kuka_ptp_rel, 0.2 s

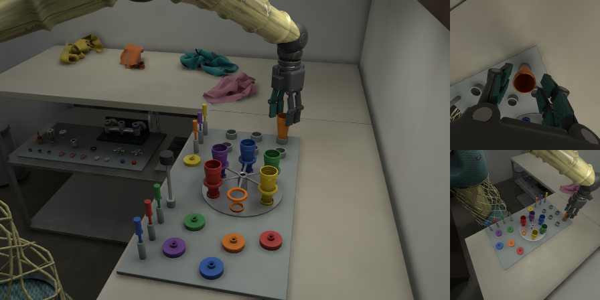R joints 109 8 27 54 -33 -62 6, 989 -161 106, 0 0 -100, 21 -98 0, 57. Torso joints 656. Camera 392 -1030 627, 36 77 -53, 91 -42 0

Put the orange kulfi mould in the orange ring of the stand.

PTP_REL {A1 -0.36, A2 0.01, A3 -0.06, A4 0.10, A5 0.02, A6 0.77, A7 0.00}
GRIP(18.0)
